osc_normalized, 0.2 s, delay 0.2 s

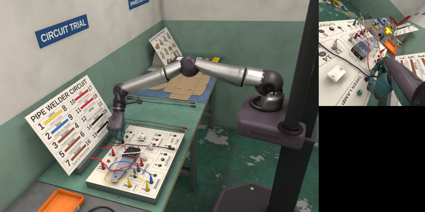R 640 341 843, 0 1 -100, -31 95 1, 0, tips 18 36 106, 20 53 107, 7 45 64, -10 42 56, -22 42 51. Base. Camera -59 1083 1591, 46 -73 -50, -86 -50 -7

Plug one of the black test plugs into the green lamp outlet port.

[0.002, -0.004, 0.008, 0.000, 0.000, 0.000, 0.75, 0.007, -0.010, -0.002, -0.002, 0.009, -0.004, 0.005, 0.004, 0.019, 0.000, 0.000, 0.000, 0.002, -0.006, 0.001, 0.000, 0.000, 0.000]
